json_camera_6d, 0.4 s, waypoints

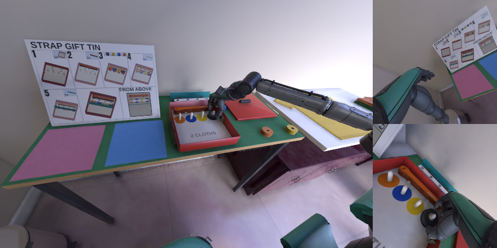R 132 -60 605, -10 72 69, -42 -66 63, 33, tips 15 14 124, 15 80 125, 7 43 70, -10 41 63, -21 39 56. L -441 -77 89, -9 72 69, 37 67 -65, 96, tips 15 12 123, 21 -106 124, 4 -106 125, -13 -107 122, -28 -104 102. Base. Head -22 30. Camera 396, 9 -72 -69
{"right": {"position": [0.132, -0.060, 0.605], "rotation": [-0.901, 0.229, -0.369, -0.423, -0.656, 0.626], "gripper": 0.033, "thumb": [0.015, 0.014, 0.124], "index": [0.015, 0.080, 0.125], "middle": [0.007, 0.043, 0.070], "ring": [-0.010, 0.041, 0.063], "little": [-0.021, 0.039, 0.056]}, "left": {"position": [-0.441, -0.077, 0.089], "rotation": [0.926, -0.192, 0.326, 0.367, 0.667, -0.648], "gripper": 0.096, "thumb": [0.015, 0.012, 0.123], "index": [0.021, -0.106, 0.124], "middle": [0.004, -0.106, 0.125], "ring": [-0.013, -0.107, 0.122], "little": [-0.028, -0.104, 0.102]}, "base": [0.000, 0.000, 0.000], "head": [-0.388, 0.530]}

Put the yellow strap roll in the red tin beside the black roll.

{"right": {"position": [0.196, -0.078, 0.574], "rotation": [-0.901, 0.229, -0.369, -0.423, -0.655, 0.626], "gripper": 0.040, "thumb": [0.015, 0.009, 0.124], "index": [0.015, 0.084, 0.125], "middle": [0.007, 0.043, 0.074], "ring": [-0.010, 0.041, 0.065], "little": [-0.021, 0.039, 0.059]}, "left": {"position": [-0.441, -0.077, 0.088], "rotation": [0.925, -0.192, 0.327, 0.367, 0.665, -0.650], "gripper": 0.096, "thumb": [0.015, 0.012, 0.123], "index": [0.021, -0.106, 0.124], "middle": [0.004, -0.106, 0.125], "ring": [-0.013, -0.107, 0.122], "little": [-0.028, -0.104, 0.102]}, "base": [0.000, 0.001, 0.000], "head": [-0.388, 0.530]}
